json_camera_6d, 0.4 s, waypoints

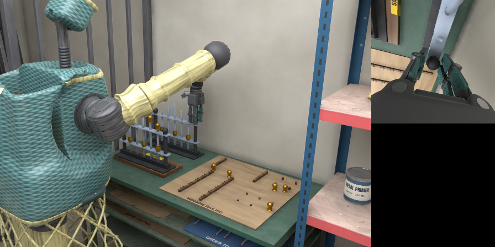R 54 -24 2163, 0 94 34, 64 -25 72, 35. Base. Camera 915, 0 -94 -33
{"arm": {"position": [0.054, -0.024, 2.163], "rotation": [-0.766, -0.220, 0.605, 0.643, -0.255, 0.722], "gripper": 0.035}, "base": [0.000, 0.000, 0.000]}

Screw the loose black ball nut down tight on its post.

{"arm": {"position": [0.054, -0.024, 2.163], "rotation": [-0.991, 0.041, -0.126, -0.133, -0.337, 0.932], "gripper": 0.035}, "base": [0.000, 0.000, 0.000]}
